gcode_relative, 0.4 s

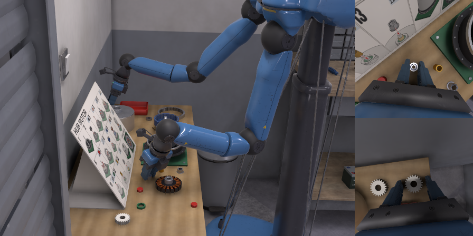R 689 -356 16, 37 2 -93, 5 -100 0, 59. L 484 268 17, 27 -33 -90, -76 -64 0, 23. Base. Camera 434 1633 838, -3 -91 -41, -100 2 3

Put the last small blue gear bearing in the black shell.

T2 G91 G1 X-0.3 Y0.2 Z7.9 A0.0 B0.0 C0.0 S0.4
